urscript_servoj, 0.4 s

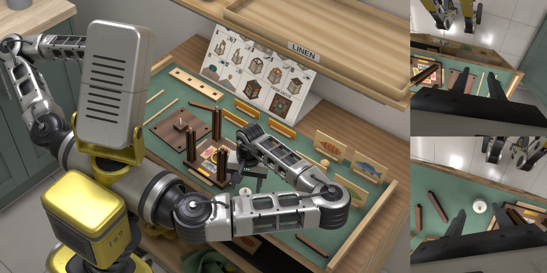R joints 96 54 -100 127 -91 84 -131, 344 -185 69, 0 0 -100, -41 91 0, 60. L joints 117 65 -88 135 117 -100 67, 278 220 210, 0 -1 -100, 10 100 0, 42. Torso joints 360. Base. Camera -459 -611 1235, 56 40 -73, 58 -82 0
servoj([1.6698, 0.9465, -1.7438, 2.2180, -1.5813, 1.4607, -2.2930]) # right
rq_move(116) # right
servoj([2.0441, 1.1416, -1.5402, 2.3640, 2.0406, -1.7401, 1.1698]) # left
rq_move(158) # left
set_torso([0.360])
set_base([0.000, 0.000, 0.0000])

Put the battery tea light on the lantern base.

servoj([1.6552, 0.9317, -1.7500, 2.1985, -1.5962, 1.4501, -2.3048]) # right
servoj([2.0448, 1.1427, -1.5411, 2.3563, 2.0450, -1.7522, 1.1640]) # left
set_base([0.000, 0.000, -0.0001])
